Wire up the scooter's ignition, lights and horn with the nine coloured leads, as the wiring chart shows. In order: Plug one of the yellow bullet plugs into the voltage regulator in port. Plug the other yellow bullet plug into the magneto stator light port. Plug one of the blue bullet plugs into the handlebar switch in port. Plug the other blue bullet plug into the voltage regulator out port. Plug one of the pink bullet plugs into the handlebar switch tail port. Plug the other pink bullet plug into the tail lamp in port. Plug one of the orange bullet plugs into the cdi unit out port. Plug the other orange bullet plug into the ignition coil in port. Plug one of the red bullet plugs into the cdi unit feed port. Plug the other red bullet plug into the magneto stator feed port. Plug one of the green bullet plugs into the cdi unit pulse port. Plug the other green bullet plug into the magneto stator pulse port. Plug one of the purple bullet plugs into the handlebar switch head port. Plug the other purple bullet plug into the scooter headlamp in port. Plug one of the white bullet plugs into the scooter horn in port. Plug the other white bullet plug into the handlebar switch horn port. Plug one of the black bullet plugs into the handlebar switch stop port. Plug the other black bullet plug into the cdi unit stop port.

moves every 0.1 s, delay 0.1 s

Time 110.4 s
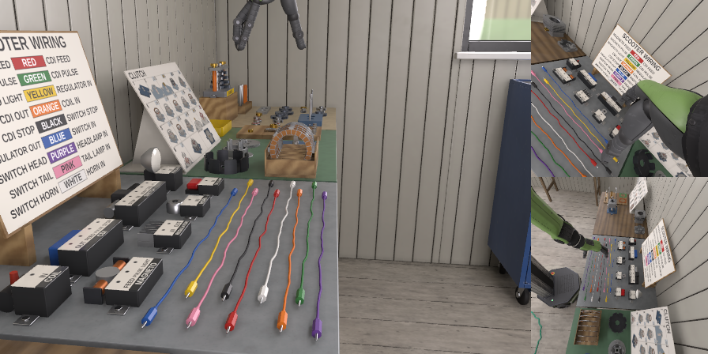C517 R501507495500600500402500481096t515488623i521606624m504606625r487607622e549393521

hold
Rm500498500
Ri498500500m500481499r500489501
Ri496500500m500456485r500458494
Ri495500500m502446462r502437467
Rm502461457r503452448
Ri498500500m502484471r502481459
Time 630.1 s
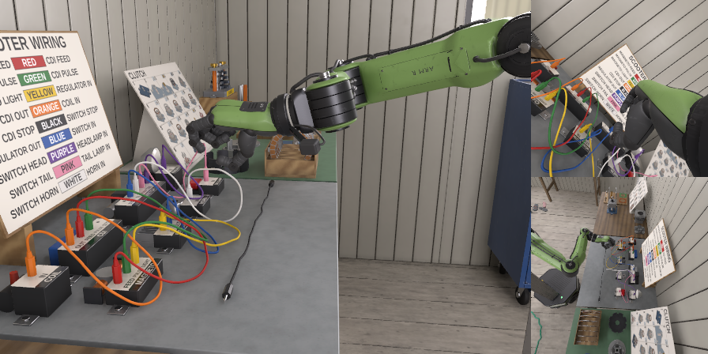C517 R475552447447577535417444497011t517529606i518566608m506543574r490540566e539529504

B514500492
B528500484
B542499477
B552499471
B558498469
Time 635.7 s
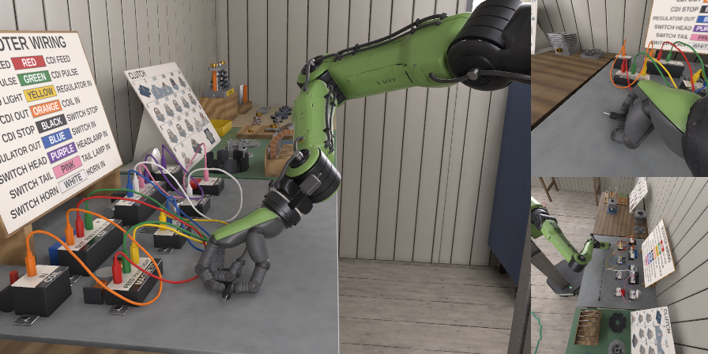C517 R486593407490585449401494510002t519534605i518559608m506543574r490540566e527526497

Rt499502500i500496498m500500499r500500499
Rt500506498i501493496m501500497r500500497
Rt500508497i502490495
R498502501m500500497r500500497
R498498501501501500500m500500497r500500497
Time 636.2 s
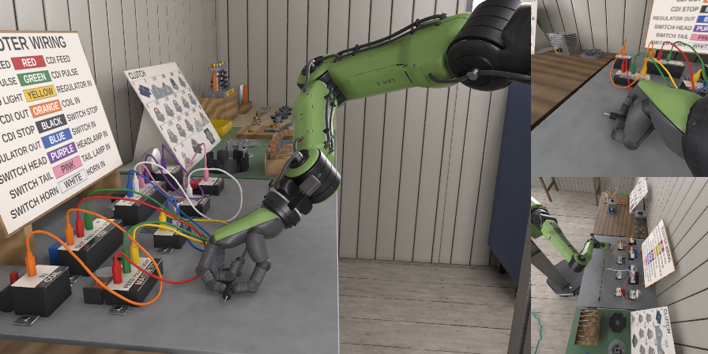C517 R486593407490585449401494510000t519535605i519557607m507543572r490540564e528526497

R498494501t499508497m500500497r500500497
R499488500502503501500t500507497i501493496m500500497r500500497e482474491
R501482500503504502500t500504499i501495498m500500497r500501497e475467486
R501476499503506505500t500503499i500496498m500500497r500501497e479471486
R500473499503506507500m500500497
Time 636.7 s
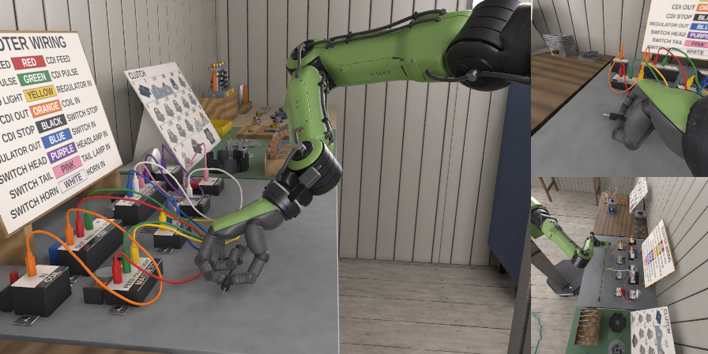C517 R486588408487586452401493514000t518535606i519557608m507543567r490541559e521516493

R501482501502504505500m500501498r500501499
R500493501t500505498i501495497m500501498r500501499
Rt500504498i501496498r500501499
Rr500501499
hold
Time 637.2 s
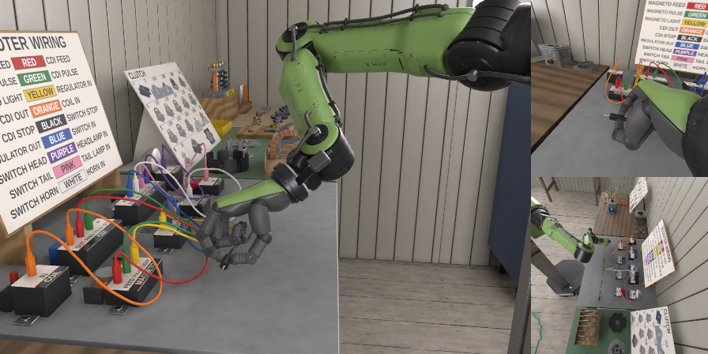C517 R485581408478587455403486520001t517534606i519557608m507544563r490542556e517511490

hold
R495489500501502504500
R489477500502504509500e504506504
R483468502504505512500e504508504
R479465506506506514500e503507503
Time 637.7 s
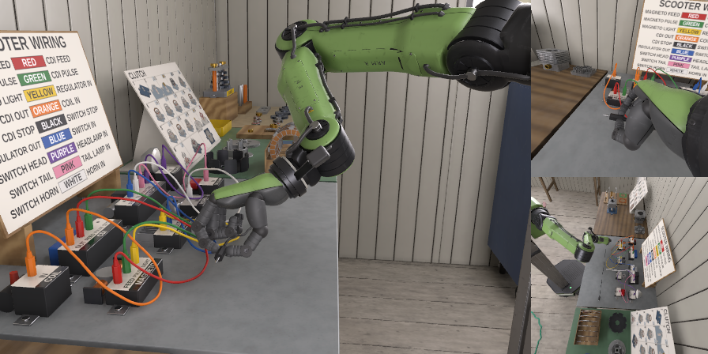C517 R483576408472586457405479522001t517535606i519557608m507544563r490543556e517511490

R476465510509507514500e504510503
R475469513511507513500t501504498i501495497e505516503
R476474516513507511500t501505498i501494497e506517502
R478479519515507508500t501506497i501493496m500501500e501510500
R479482520516507506500t501507497e500505499
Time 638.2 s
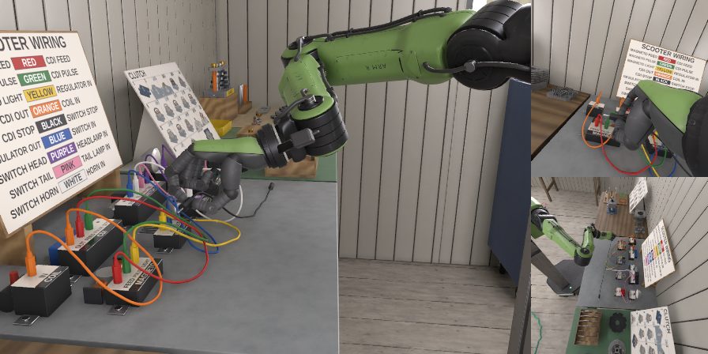C517 R470560414448582476415454526001t518534606i519556608m507544563r490543556e520518492

R480485521517506505500t501508496i501492495e498501498
R482488521517506503500t501509496i502492495e498502498
R482490522517506502500t501510496i502491496e499501498
R483492523517506500500e499502498
R484494523518506499500e499501499
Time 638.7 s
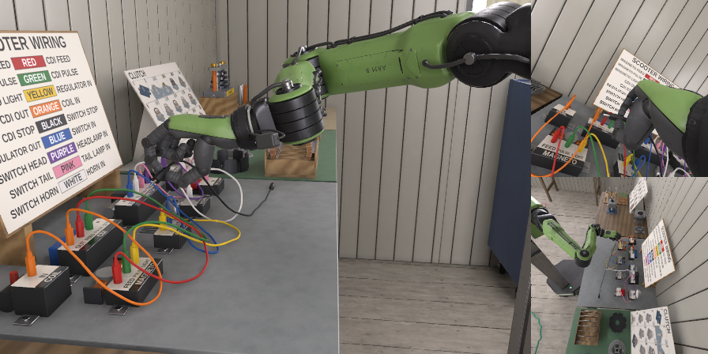C517 R459553426441581508422441519001t518535606i519556608m507545563r490543556e520522491

R484495523518505498500e499501498
R484495522517505496500e499504498
R485496523517505495500e500504498
R485498523517505494500
R485499524517504494500
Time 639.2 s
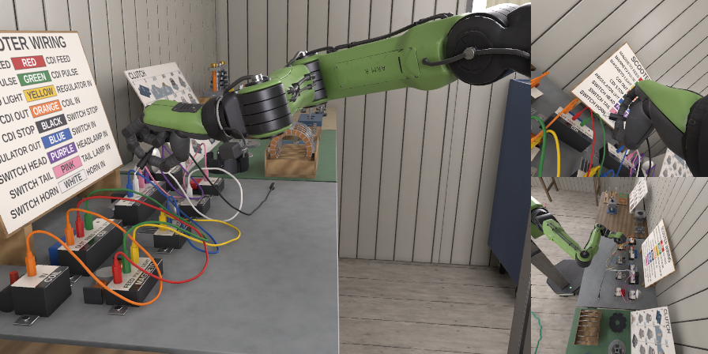C517 R451550440448576539419441508001t518535606i520556608m507545563r490543556e519524490

R485500524516504493500t501508496
R485500524516504491500t501507496i500492495
R485502524515504490500t501506497i500493496
R484504525514503490500t501508496
R484506526514503489500t501509496i502492495
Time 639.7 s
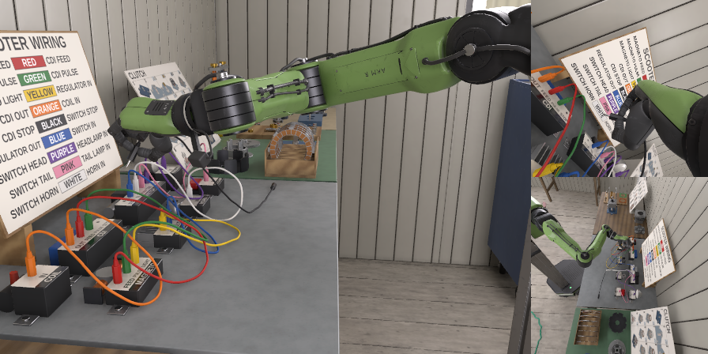C517 R443550454463567564411454498001t518535606i518556608m507545563r490543556e519528489

R484508526513503487500t501510495i502491494
R484510527512502486500
R484514527511501486500
R484516527509501486500
R485519525508500486500
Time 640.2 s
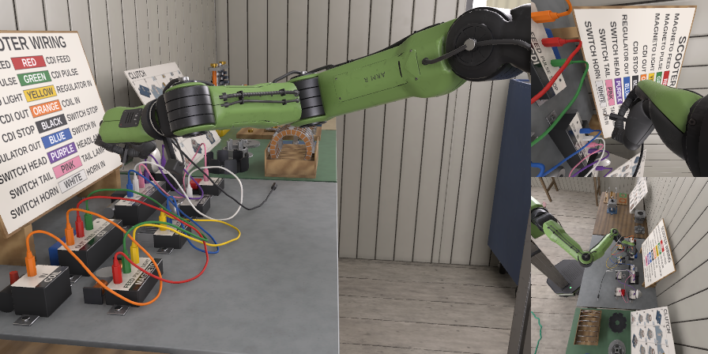C517 R435555469481557580403477494001t518535606i519556608m507545563r490543556e519534485

R487522521506499487500
R492525513503497492500
R497526506501495497500
R500522502500495500500t501508496i501492496
R500516500499497500500t501505498i501495498
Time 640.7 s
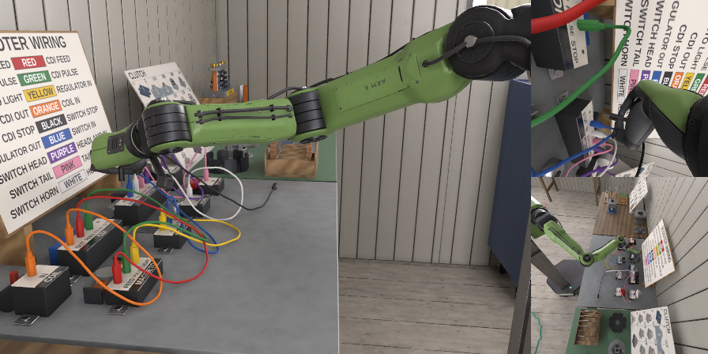C517 R429567478489552584401496489001t518535606i519556608m507545563r490543556e519540482

R500509499499498500500t500504498
hold
Rt500505498
hold
hold
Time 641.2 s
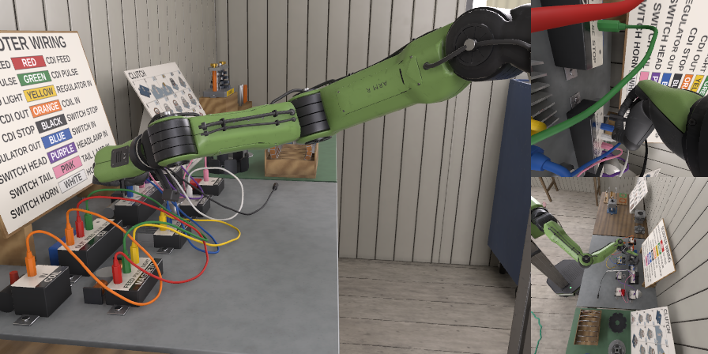C517 R429572478486553584401496486001t517534606i519556608m507545563r490543556e520541483

hold
hold
R500501500499502500500
R500502499498503500500
R500502499498502500500
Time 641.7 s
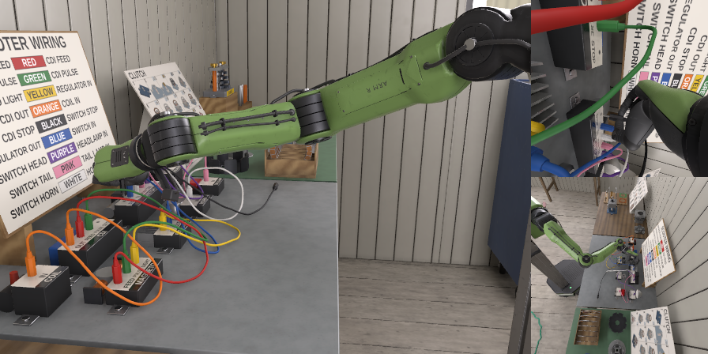C517 R429572478487554583401496487001t517534606i519556608m507545563r490543556e520541483

R500502500
R500503500500499500500
R500504500
R500503500500499500500
hold
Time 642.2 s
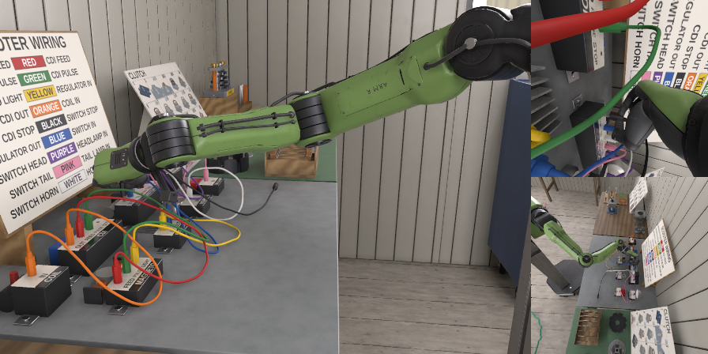C517 R429574478487555582401496488001t517534606i519556608m507545563r490543556e520542482

hold
hold
R500503500500499500500i501494497r500500501
R501505500t501506498
R501506501500499500500t501507497i501493496
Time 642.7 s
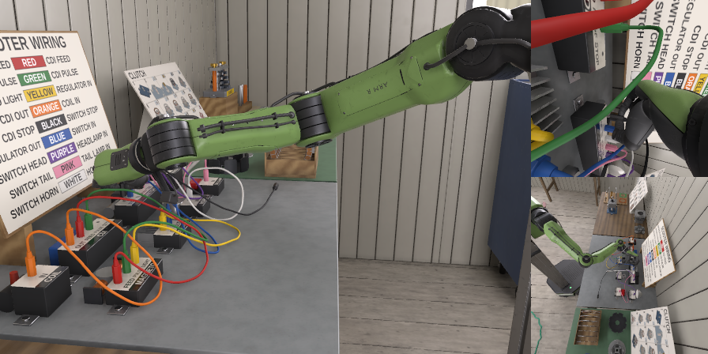C517 R429574478487555582401496487001t517534606i519556608m507545563r490543556e521542483

R500507501500499500500t502508497i501492496r500500499
R500504501t502509496i502491495
R500501500t502510495i502490494
R500500500t502511495i502489494
Rt502512494i502488493
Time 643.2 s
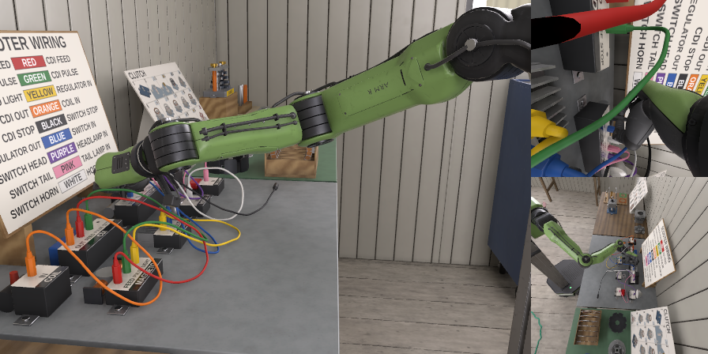C517 R429575478485555582401496485001t517535606i519556608m507545563r490543556e521542483

hold
hold
R500501501t501506497i501494497
Rt499500500i499500500
Rt500498500i499501500
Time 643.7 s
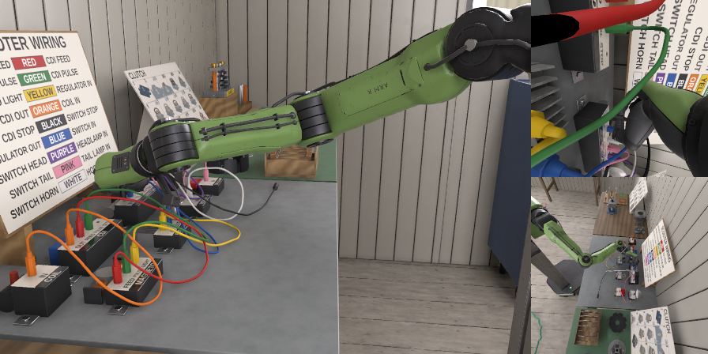C517 R429575478485555582401496485001t517535606i520556608m507545563r490543556e521542483

Rt500497500i499503500
Rt500496500i499503500
Rt500496501i499504500
Rt500498500i499504500m500499502r500499502
Rt501501500m500498506r500499505
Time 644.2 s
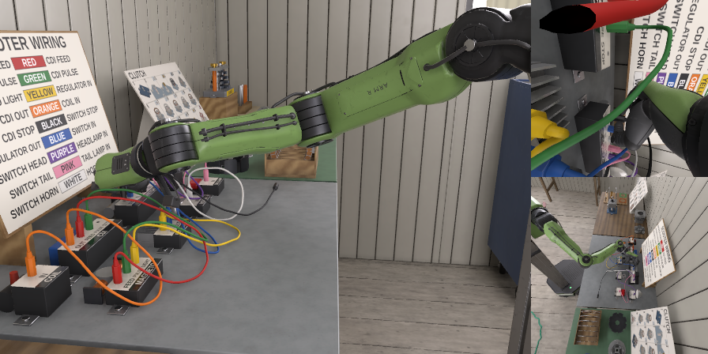C517 R429576478485555582401496485009t516529607i518561609m507545563r490543556e521542483

Rm500498507r500497506
Ri500500499m500499507r500498506
Rm500500505r500499505
hold
Rm500501502
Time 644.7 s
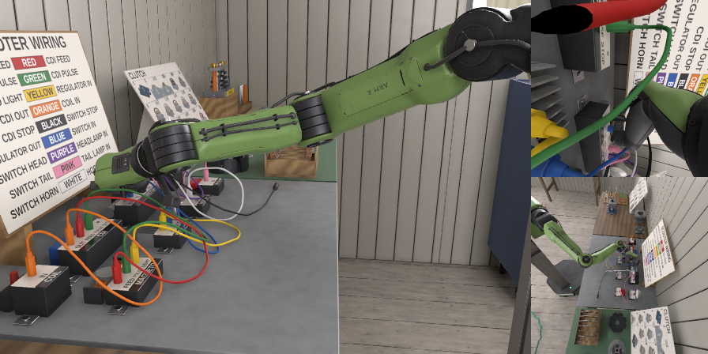C517 R429576478485555582401496485007t517531606i518563608m507543573r490540564e521542483

Rr500500501
hold
hold
hold
R500499500501501498500
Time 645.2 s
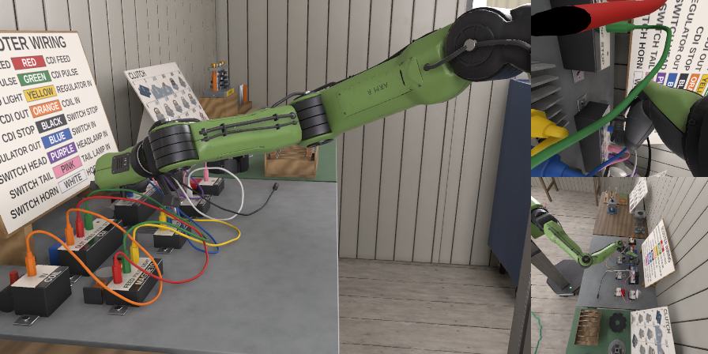C517 R429576478485555582401496485007t517531606i518563608m507544574r490540566e521542483

R500499500501502497500t500504500i500496500
R501500500t500505500i501495500
R501500500i501495500
Rt500498500i500495500
Rt500501498i500497498
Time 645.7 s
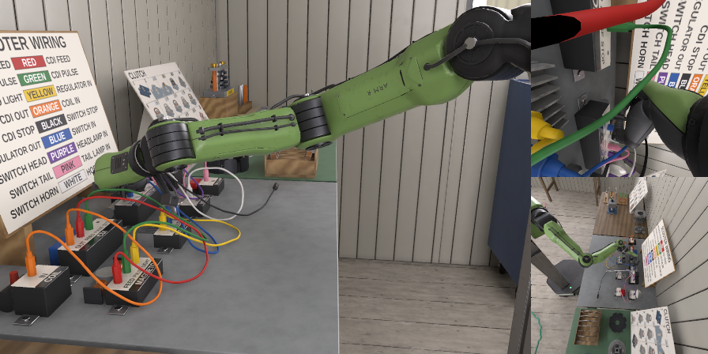C517 R429575478488555583401499487002t517534607i519559608m507544574r490540566e521543482

Rt501510494i502490494m500500497r500501498
Rt502518490i503485490r500500497
Rt503519490i504484490m500500497r500500497
Ri503483490m500500497r500500497
R500502501i504483489m500500497r500500497
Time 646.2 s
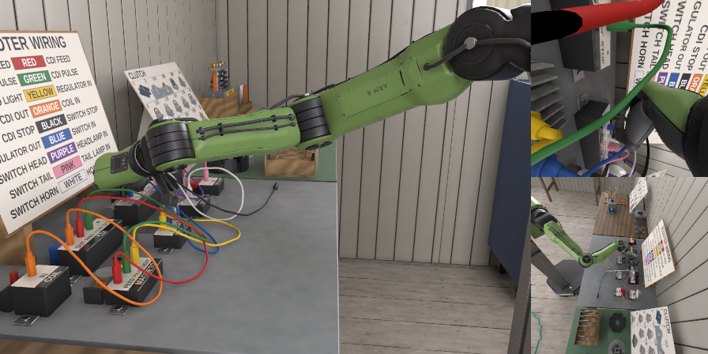C517 R429575478488555583401499487000t517535606i519557607m507544571r490540563e521543482

R501505501500499500500m500500497r500500497
R501507502t503518489m500500497r500501497
R501509502500499500500
R502511502500499500500m500500497r500501498
R502513502500498499500
